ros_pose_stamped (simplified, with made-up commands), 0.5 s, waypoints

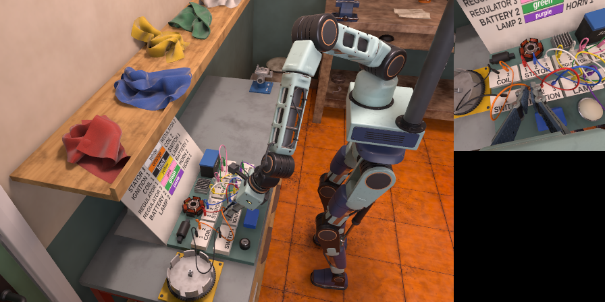R 440 462 873, 51 -1 -86, 0 -100 1, 8. Base. Camera 244 1104 1721, 21 -72 -66, -97 -25 -3
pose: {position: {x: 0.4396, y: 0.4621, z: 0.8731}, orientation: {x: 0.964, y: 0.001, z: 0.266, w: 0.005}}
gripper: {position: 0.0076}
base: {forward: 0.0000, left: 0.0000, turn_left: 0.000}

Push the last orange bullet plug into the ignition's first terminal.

pose: {position: {x: 0.4382, y: 0.4618, z: 0.8548}, orientation: {x: 0.965, y: 0.002, z: 0.261, w: 0.004}}
gripper: {position: 0.0004}
